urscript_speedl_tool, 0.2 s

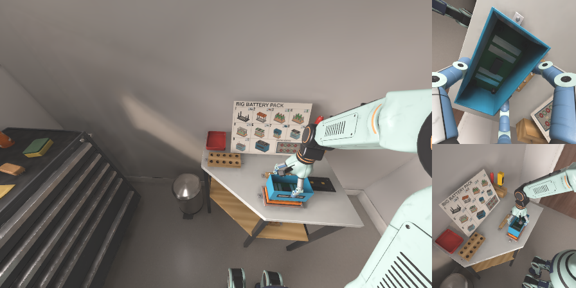R 309 550 315, 1 100 0, 7 0 100, 94, tips 0 -63 147, 44 26 147, -43 26 146. Base. Camera 682, 0 72 69, 100 0 0

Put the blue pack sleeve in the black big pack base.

speedl(in_tool([0.000, 0.000, 0.025, 0.00, 0.00, 0.00]), a=5)
rq_move(115)
set_thumb([0.000, 0.000, 0.000])
set_index([0.000, 0.000, 0.000])
set_middle([0.000, 0.000, 0.000])
set_base([0.000, 0.000, 0.00])
